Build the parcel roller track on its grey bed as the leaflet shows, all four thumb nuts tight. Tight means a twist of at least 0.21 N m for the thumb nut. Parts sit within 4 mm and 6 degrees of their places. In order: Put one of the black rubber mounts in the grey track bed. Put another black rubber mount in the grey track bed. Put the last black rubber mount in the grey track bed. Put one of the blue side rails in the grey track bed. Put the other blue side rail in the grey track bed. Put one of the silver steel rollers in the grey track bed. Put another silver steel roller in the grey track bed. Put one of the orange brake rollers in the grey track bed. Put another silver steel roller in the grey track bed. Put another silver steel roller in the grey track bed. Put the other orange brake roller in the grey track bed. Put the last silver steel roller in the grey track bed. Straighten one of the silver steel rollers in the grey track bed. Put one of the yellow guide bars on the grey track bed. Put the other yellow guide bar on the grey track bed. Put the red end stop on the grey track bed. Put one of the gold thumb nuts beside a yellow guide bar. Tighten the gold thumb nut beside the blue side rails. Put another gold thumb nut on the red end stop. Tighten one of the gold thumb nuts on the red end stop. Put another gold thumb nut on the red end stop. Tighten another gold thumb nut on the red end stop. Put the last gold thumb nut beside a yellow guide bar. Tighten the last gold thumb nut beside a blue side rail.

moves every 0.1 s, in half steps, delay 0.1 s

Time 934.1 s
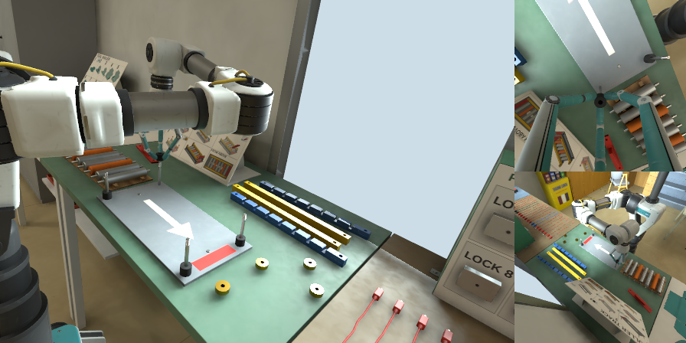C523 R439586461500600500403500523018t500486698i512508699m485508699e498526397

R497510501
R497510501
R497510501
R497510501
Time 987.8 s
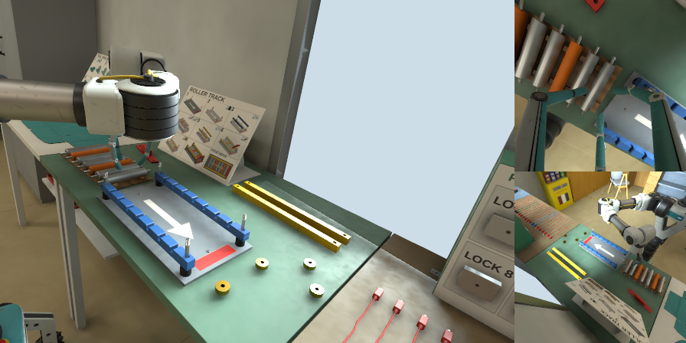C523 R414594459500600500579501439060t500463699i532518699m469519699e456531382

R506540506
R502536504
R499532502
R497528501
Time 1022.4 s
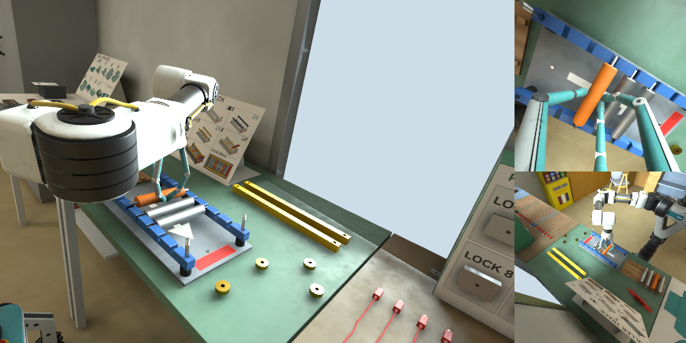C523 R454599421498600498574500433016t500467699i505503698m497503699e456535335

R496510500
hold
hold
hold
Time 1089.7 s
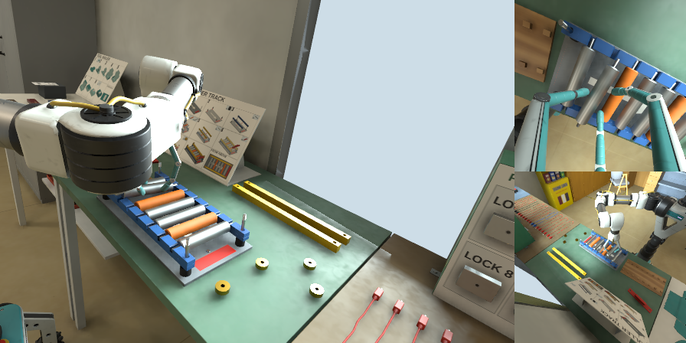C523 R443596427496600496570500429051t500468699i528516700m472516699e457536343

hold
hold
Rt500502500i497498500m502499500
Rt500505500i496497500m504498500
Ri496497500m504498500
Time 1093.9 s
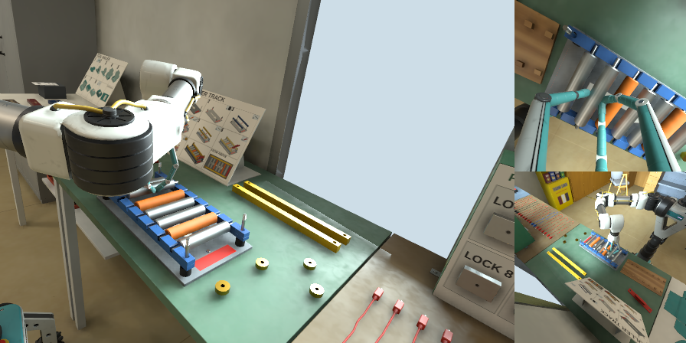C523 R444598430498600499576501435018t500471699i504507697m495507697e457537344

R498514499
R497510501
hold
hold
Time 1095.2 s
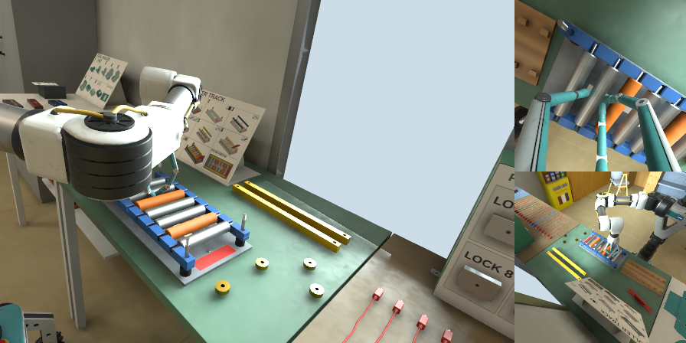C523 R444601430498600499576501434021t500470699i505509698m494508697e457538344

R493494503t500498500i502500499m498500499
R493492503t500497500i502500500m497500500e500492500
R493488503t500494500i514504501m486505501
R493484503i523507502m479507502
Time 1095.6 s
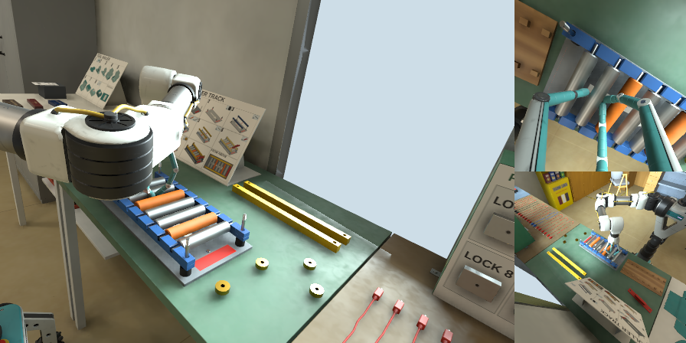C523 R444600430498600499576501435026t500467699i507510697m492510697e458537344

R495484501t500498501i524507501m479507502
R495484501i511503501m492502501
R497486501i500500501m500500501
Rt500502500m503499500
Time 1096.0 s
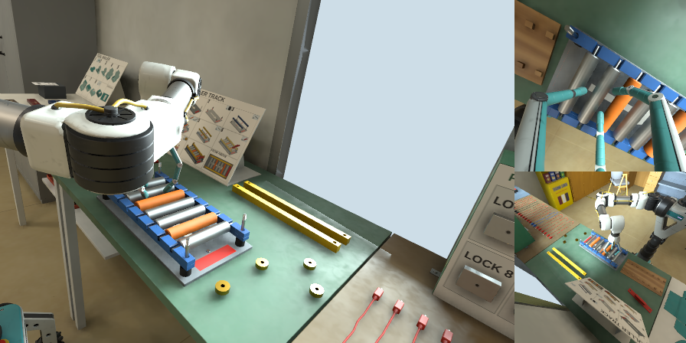C523 R443598431498600499576501435057t500464700i530517699m471516699e458536345

Rt500503500i497499500m502499500
R497498501t500504500
Rt500504500
hold
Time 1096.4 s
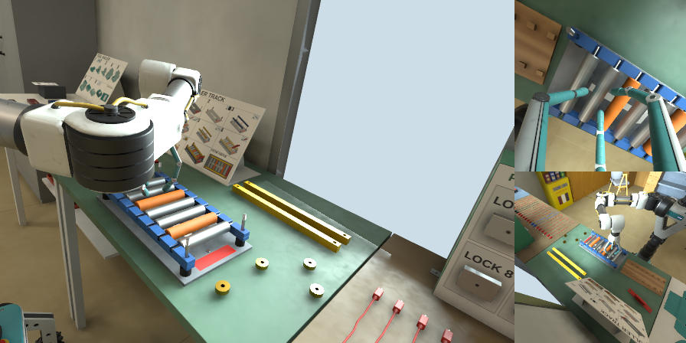C523 R443597431498600499576501435050t500467700i527516700m474515699e458536345

hold
hold
R498498499
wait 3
R497480501
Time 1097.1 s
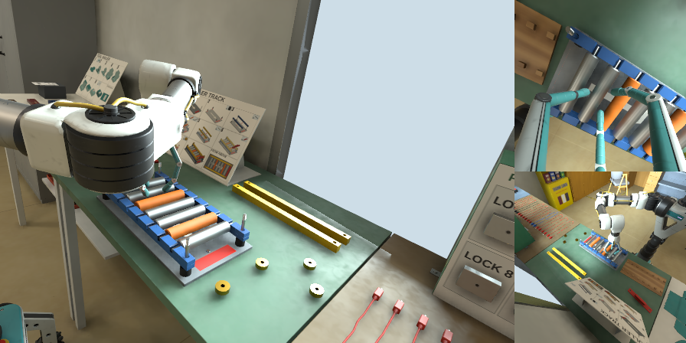C523 R443597431498600499576501435049t500469700i527516700m474515699e458536345

R497460501
R497440501
R496434500
R496442500498500499500
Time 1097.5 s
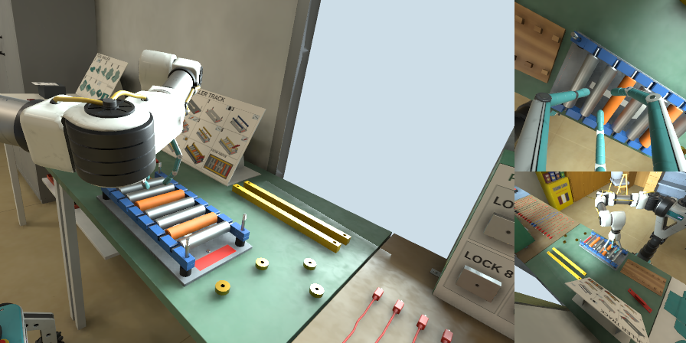C523 R443589431498600499576501434048t500469700i527516700m474515699e458533346

R497456501
R497474501
hold
hold
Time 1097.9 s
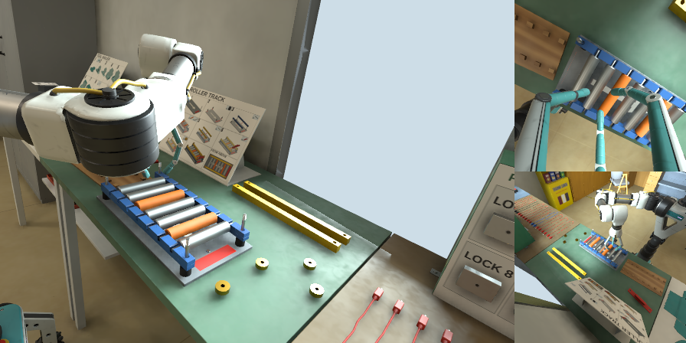C523 R443583431499600498576500434048t500469700i527516700m474515699e458531347

hold
hold
B501495500
B504486500
R499498497 B507475500
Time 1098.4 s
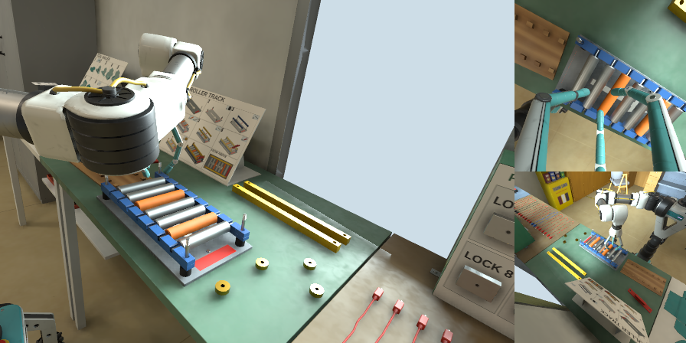C523 R445583430499600498576499435048t500469700i527516700m474515699e460531345

B509465500
B512456500
B514449500
B515444499
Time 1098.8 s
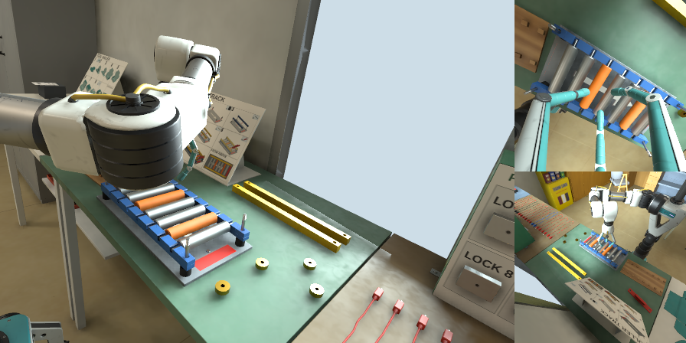C523 R461583419499600498576500434048t500469700i527516700m474515699e475531333

B516440499
B517438500
B518436500
B518436499
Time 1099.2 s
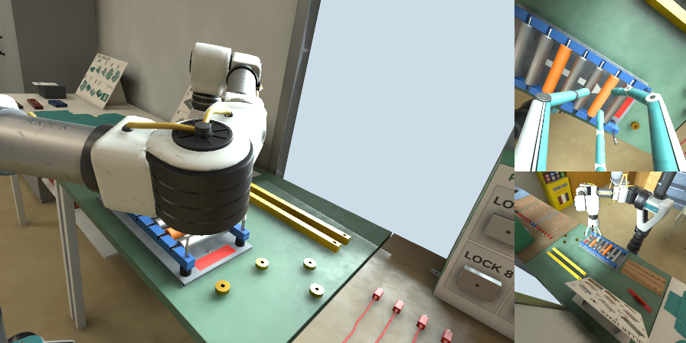C523 R484583402499600498575500434048t500469700i527516700m474515699e498531317

B517438499
B516442500
B514447500
B512453500
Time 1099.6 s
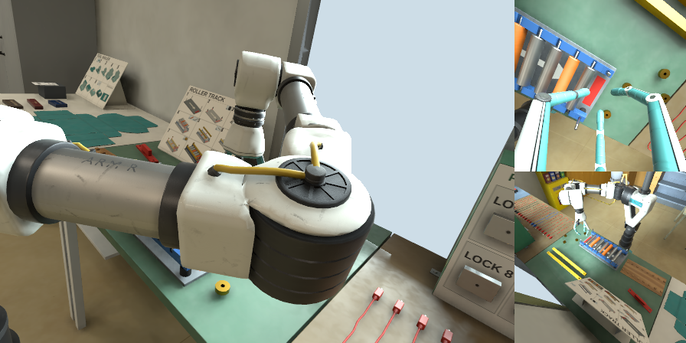C523 R506583386498600499575500434048t500469700i527516700m474515699e520531303

B510461500
B508471500
B506481500
B503490500
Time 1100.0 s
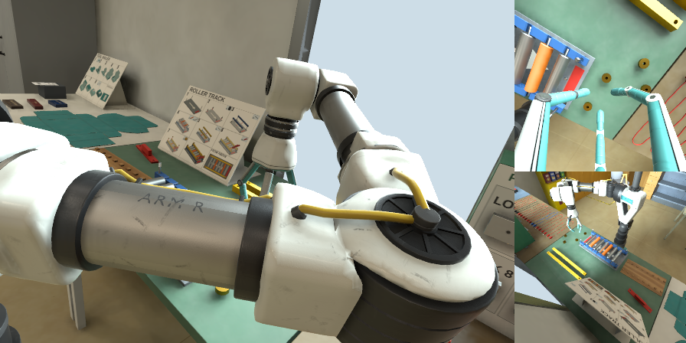C523 R517583378498600499575500434048t500469700i527516700m474515699e531531296

hold
hold
hold
hold
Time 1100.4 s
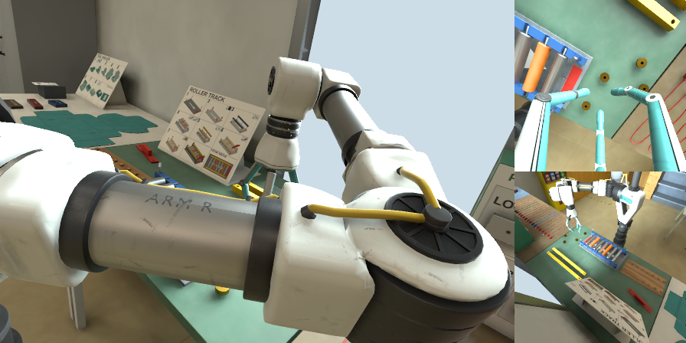C523 R517583379499600498575500434048t500469700i527516700m474515699e532531295

hold
hold
hold
hold
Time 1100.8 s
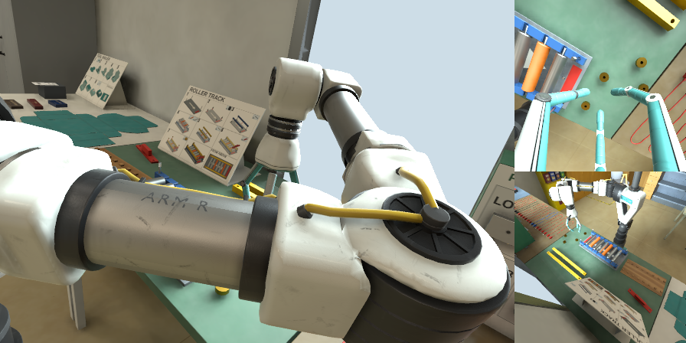C523 R517583378499600498575500434048t500469700i527516700m474515699e532531294

hold
R501500517500512500500m499500500
R506502536500526500500
R510506562500544500500
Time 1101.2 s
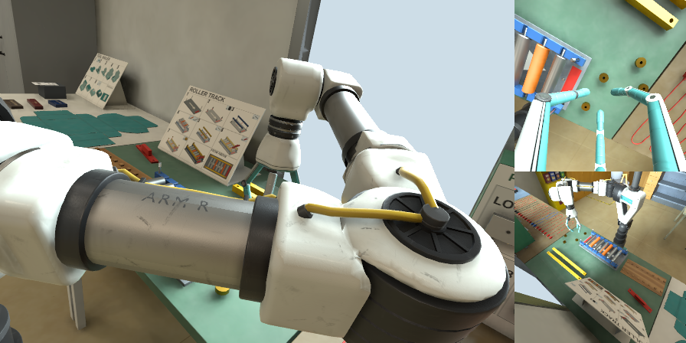C523 R518584380498600499571500429049t500469700i527516700m473515699e532531296

R514506578501556498500
R515508588501564498500
R517508592501566498500
R517510592501566498500
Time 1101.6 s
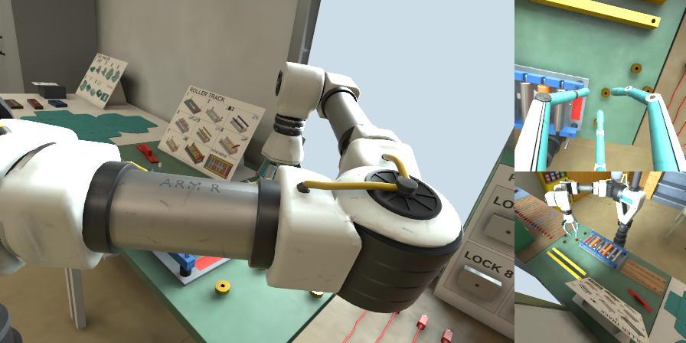C523 R522585395498600499540500409049t500469700i527516700m473515699e533531310

R517510592501566498500
R518512590502568497500
R518512590502568497500
R516512589502566497500
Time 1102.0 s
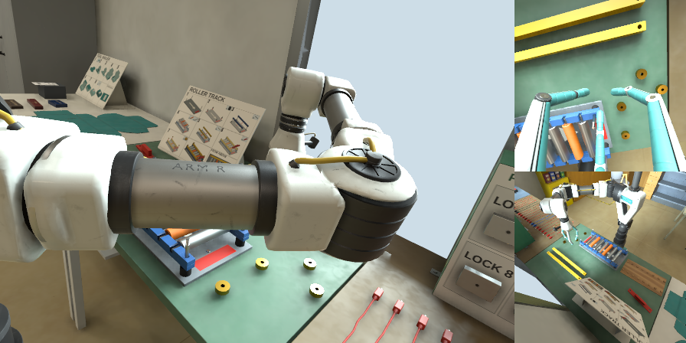C523 R526588411498600500500500400049t500469700i527516700m473515699e531531324

R515512591501566498500
R517514592499566497500
R518516590499566497500
R515516584500562496500
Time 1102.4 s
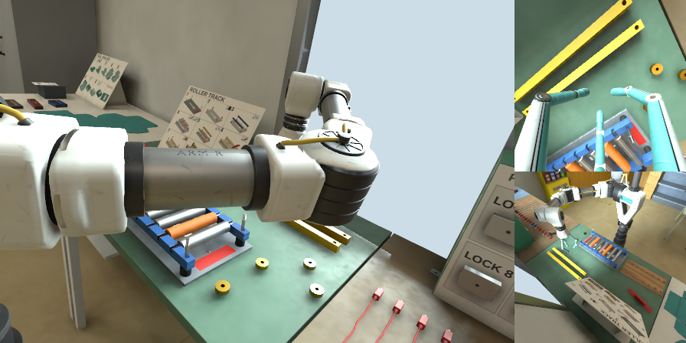C523 R530591428499600499460499409049t500469700i527516700m473515699e526531340

R513516575502554497500
R510518557502542497500
R507518539501530498500
R502512520
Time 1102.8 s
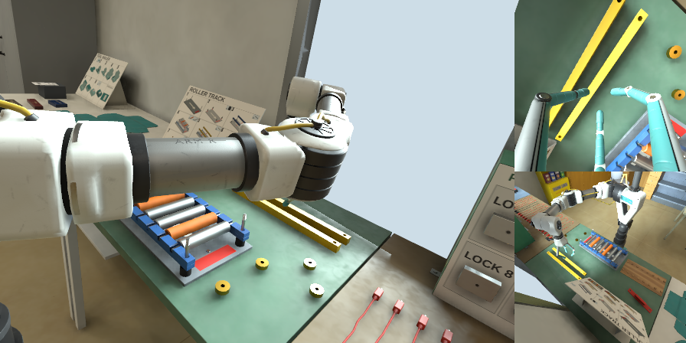C523 R533594439500600499435499424049t500469700i527516700m473515699e522532351

hold
hold
hold
hold
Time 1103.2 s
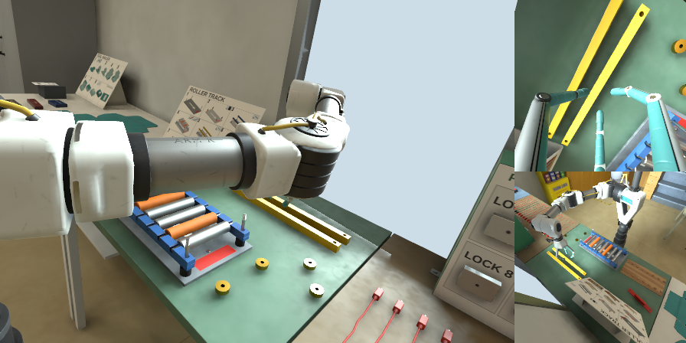C523 R533595440500600500433500425049t500469700i527516700m473515699e521532352

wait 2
R498516499
R498534499
R498548496
R497548498
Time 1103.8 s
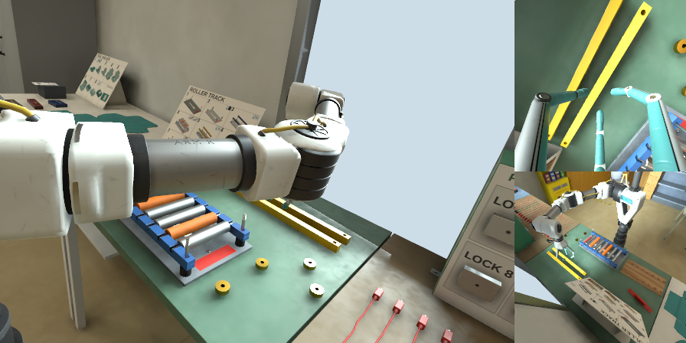C523 R533599440500600500433500425049t500469700i527516700m473515699e521535352

R497544498
R497536501
R497522501
hold
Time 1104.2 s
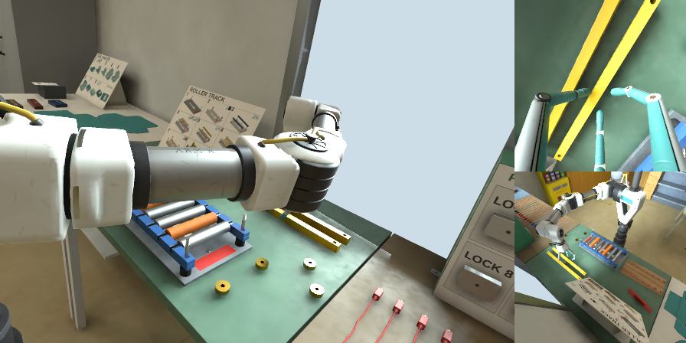C523 R533607440500600500433500425049t500469700i527516700m473515699e521538351

hold
Rt500503500i497498500m502499500
Rt500505500i496497500m504498500
Rt500505500i496497500m504498500
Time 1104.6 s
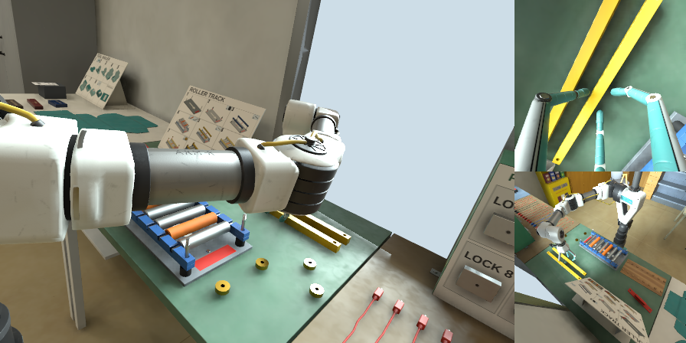C523 R533608440500600500433500425046t500471700i525515700m474515699e521539351

Rt500505500i496497500m504498500
Rt500501500i495498500m504498500
Ri495498500m504498500
Ri495498500m504498500
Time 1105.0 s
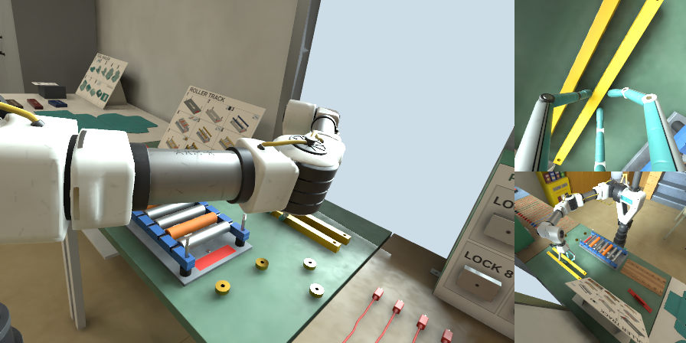C523 R533608440500600500433500425035t500475700i519511700m479512699e521539351

Ri496497500m504498500
Ri496497500m504498500
Ri496497500m504498500
Ri496498500m504498500
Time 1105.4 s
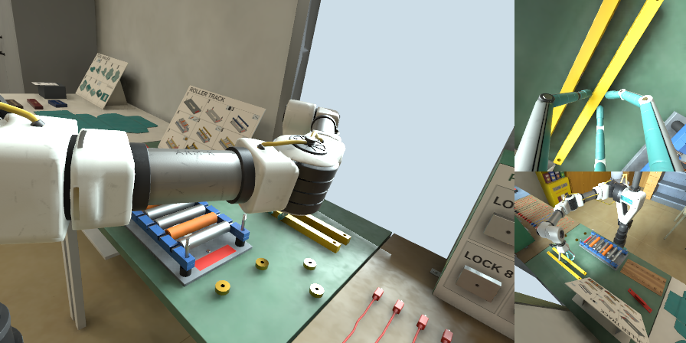C523 R533608440500600500433500425026t500475700i513507700m485509699e521539351

Ri496498500m504498500
Ri495497500m504498500
Ri500499500m504498500
Rm504498500
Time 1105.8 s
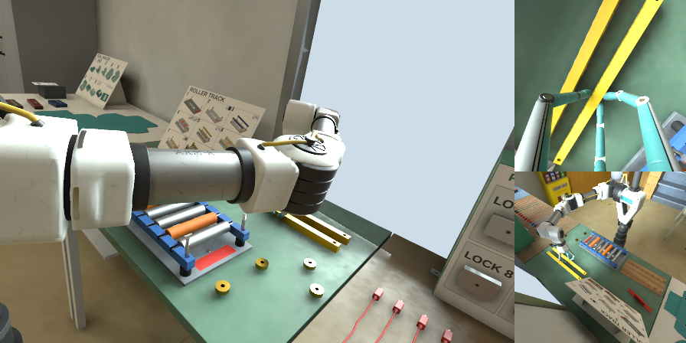C523 R533608440500600500433500425020t500474700i510506700m489507699e521539351

Rm504497500
Rm504497500
Rm504497500
Rm505497500
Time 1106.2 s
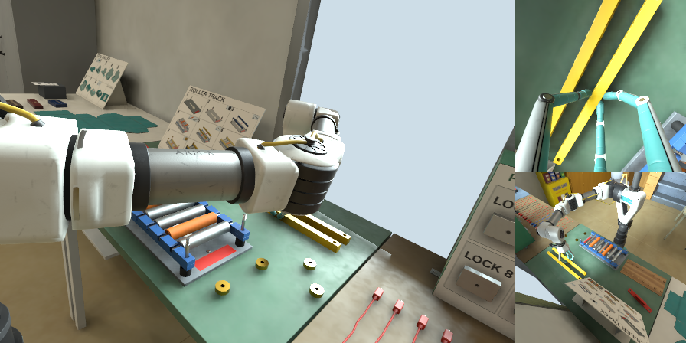C523 R533608440500600500433500425019t500474700i511506700m493505700e521539351

Rm505496500
Rt500513496i485492494m514491493
Rt500525491i470483485m527483483
R498494499t500535487i462479478m536477475
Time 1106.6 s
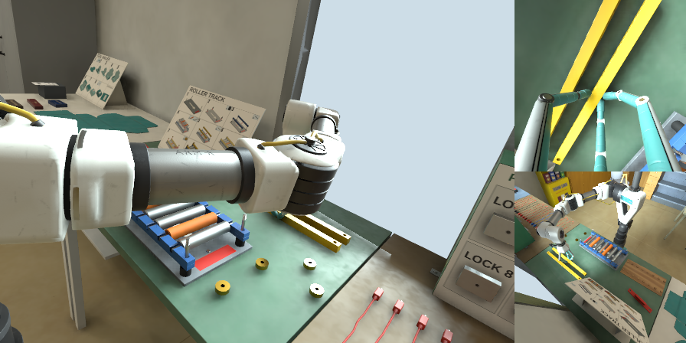C523 R533608440500600500433500425012t500475699i507504698m498504699e521539351

R496476500t500532488
R492454498
R474434489i465479479
R451422477
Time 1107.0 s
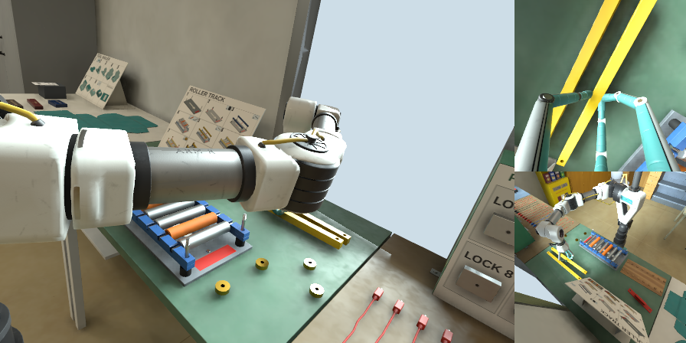C523 R533603440500600500433500425010t500478698i506504698m499504698e522536351

R426422465
R407428456
R394438450
R389446447
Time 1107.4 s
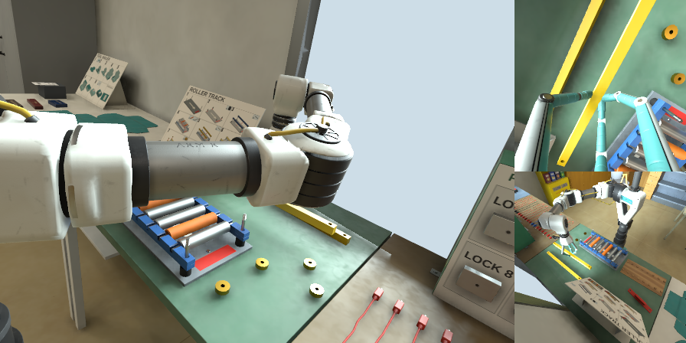C523 R520590434500600500433501425010t500478698i506504698m499504698e525531345

R386454445
R383458446t500531489e507472481
R381464445e504462486
R381466445e502462489
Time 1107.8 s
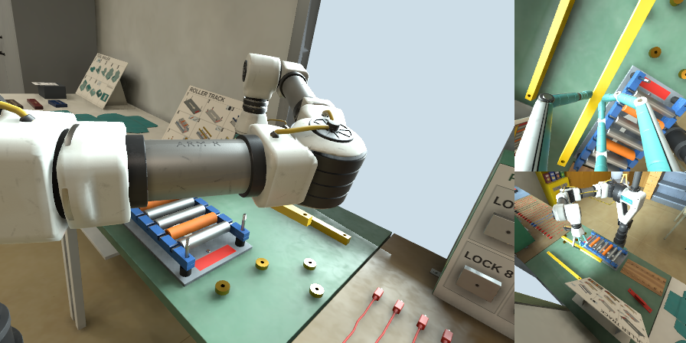C523 R500583424501600500433501425010t500478698i506504698m499504698e526526341

R380472444
R381474445
R381478445
R380482444e490464513
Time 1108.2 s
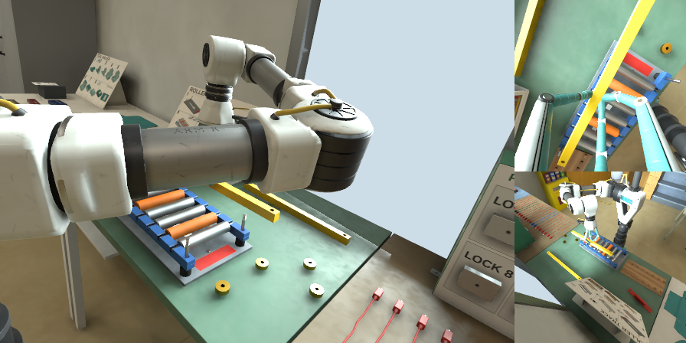C523 R478578415501600500433501425010t500478698i506504698m499504698e525522343

R380486444e484454518
R381492442
R388500446
R401510455
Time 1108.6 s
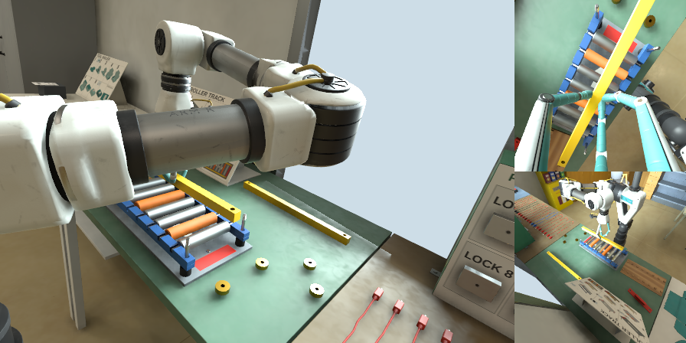C523 R457576405501600500433501425010t500478698i506504698m499504698e521515348

R427518466
R452522478
R475516487
hold
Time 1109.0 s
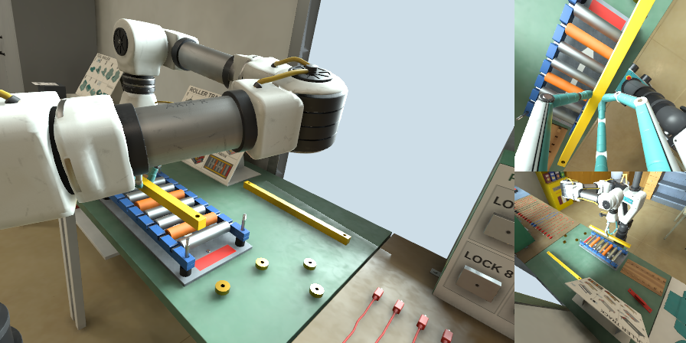C523 R445580400500600500433500425010t500478698i506504698m499504698e519516353

hold
R497498501
hold
hold
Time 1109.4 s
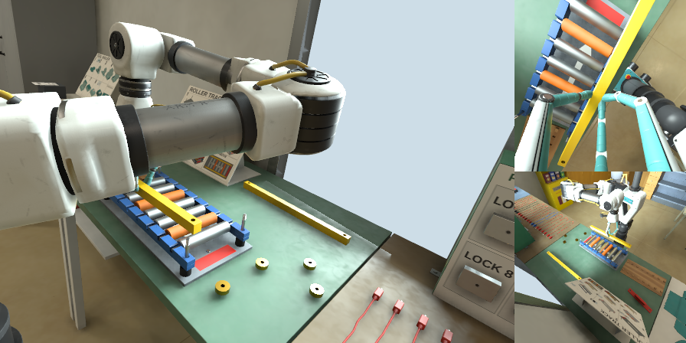C523 R445580399500600500433500425010t500478698i506504698m499504698e519516353

hold
R497502501500502500500
R497506501498504499500
R497508501496506500500
R496508502496506500500
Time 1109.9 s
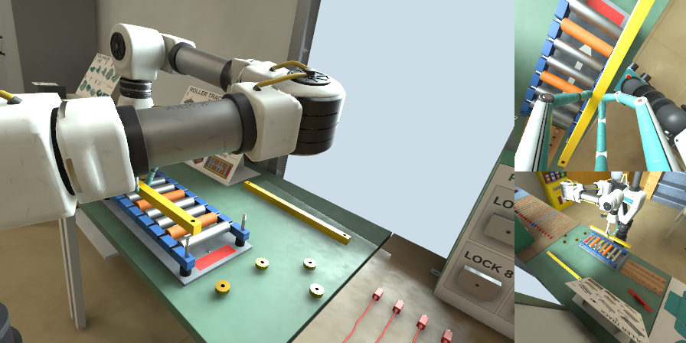C523 R445581399500600499432499426010t500478698i506504698m499504698e519517353

R496508502496506500500
R496506502497506498500
R497502501
hold
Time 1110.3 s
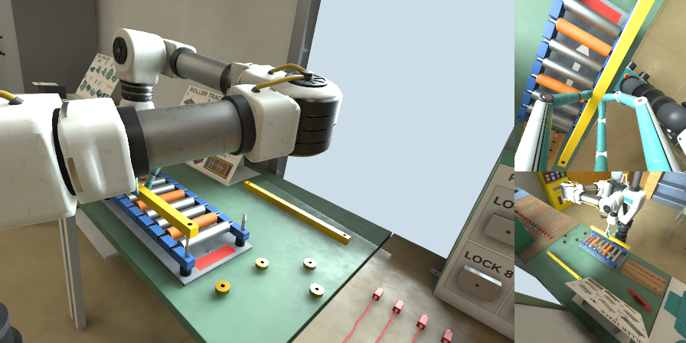C523 R445583399500600496430497429010t500478698i506504698m499504698e518517355

hold
R497498501500500500500
R497498501
hold
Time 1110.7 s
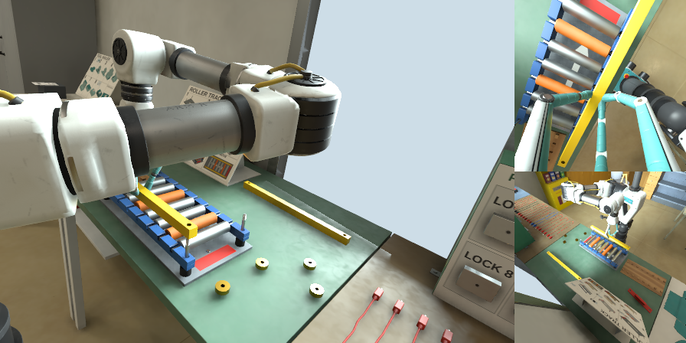C523 R445583399500600496429497429010t500478698i506504698m499504698e518517355

hold
hold
R497500501
R497502501499500502500
R498504499
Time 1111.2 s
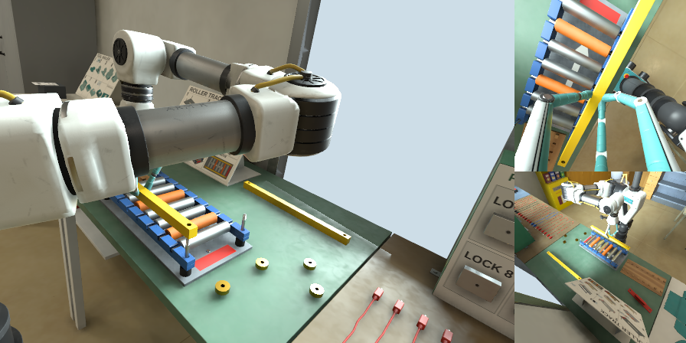C523 R445583400500600496429497429010t500478698i506504698m499504698e518518354

R498506499
R496508500
R496510500
R496510500
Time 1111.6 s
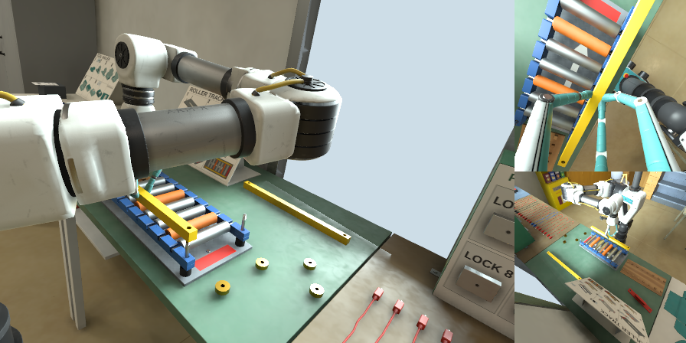C523 R445585399499600496429496429010t500478698i506504698m499504698e519519354

R497510501
R497506501
hold
hold
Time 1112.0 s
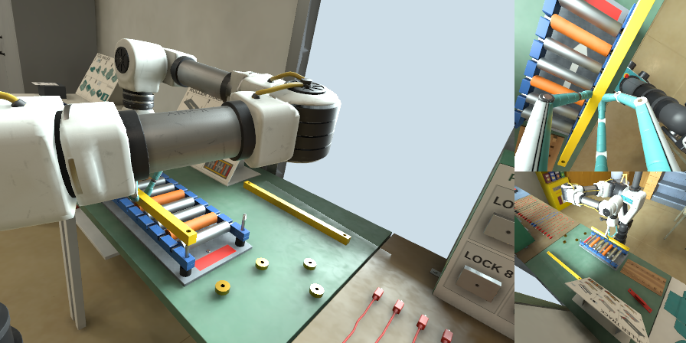C523 R445587399499600496429496429010t500478698i506504698m499504698e519520354

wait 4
R497500501
R497502501
R497510501
R497518501
hold
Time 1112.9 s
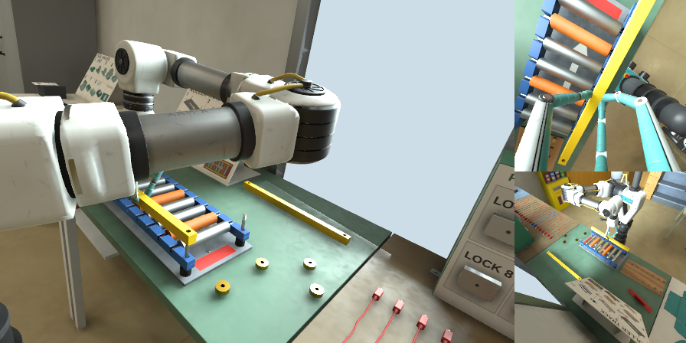C523 R445588399499600496429496429010t500478698i506504698m499504698e519521354

R497506501
hold
hold
hold
R496498500
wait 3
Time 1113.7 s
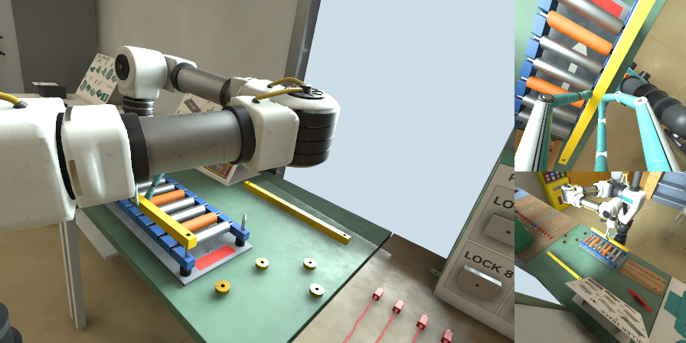C523 R445590399499600496429496429010t500478698i506504698m499504698e519522354

R499500502
hold
R501502503
hold
R498500499
hold
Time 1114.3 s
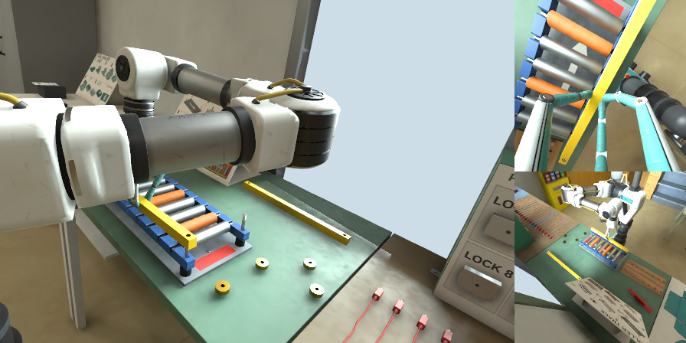C523 R445591399499600496429496429010t500478698i506504698m499505698e519522354

hold
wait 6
R496508500
R497520498503500502500
R497524498
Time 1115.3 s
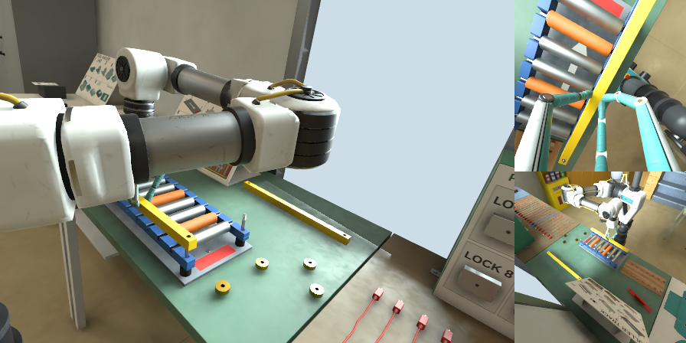C523 R445592399499600496429496429010t500478698i506504698m499505698e520523354

R498518499
R497508501
hold
hold
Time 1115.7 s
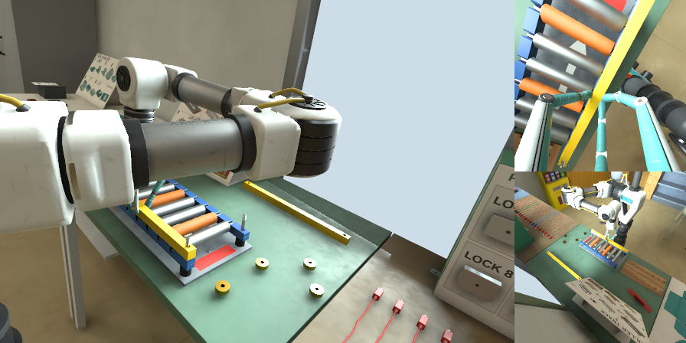C523 R445595399498600497429497429010t500478698i506504698m499505698e520525353

hold
R498500499t500516495i481489491m518487490
Rt500501500i500500501m500500501
Rt500499500i501500500m499500500
Rt500499500i501500500m499500500
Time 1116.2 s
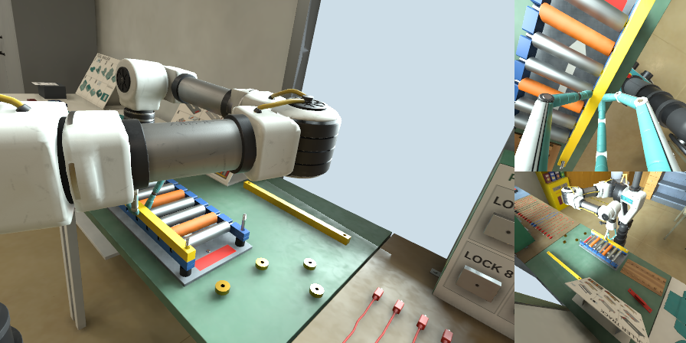C523 R445595399498600497429497429014t500476698i508506699m497506700e520525353

R497498501t500499500i501500499m499500499
Rt500498499i502500499m498501499
Rt500490500i511506500m487505499
Rt500487501i519510501m476510500
Rt500491501i515508501m480508500
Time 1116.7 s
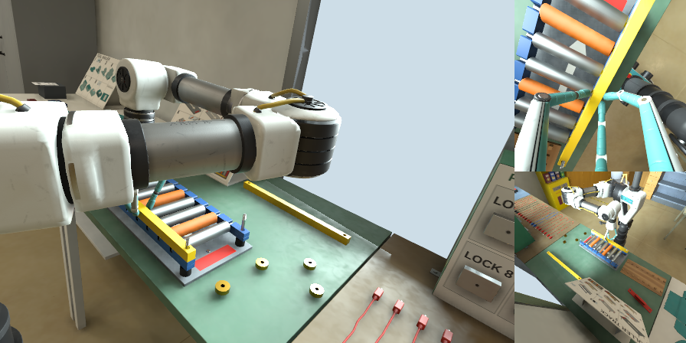C523 R445595399498600497429497429037t500466699i519511699m485511699e520525353

Rt500498501i507504501m489504501
Rt500503501m498500501
Rt500504500
Rt500504500
